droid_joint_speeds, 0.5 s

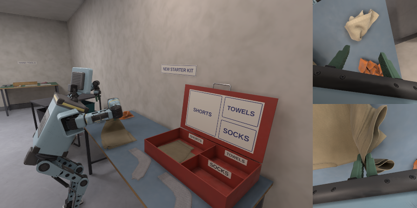R joints 130 21 -89 103 93 -84 81, 491 -22 961, 14 12 -98, -2 99 12, 8. L joints 145 68 -86 99 104 -115 -1, 455 418 1093, 1 0 -100, 58 82 0, 70. Torso joints 366. Base. Camera -94 -1556 1561, 58 78 -26, 80 -59 1

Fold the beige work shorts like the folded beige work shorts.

[-0.04, 0.50, 0.14, 0.25, 0.10, 0.07, -0.23, 0.93, 0.00, 0.00, 0.00, 0.00, 0.00, 0.00, 0.00, 0.37, -0.002, 0.000, 0.000, 0.000]
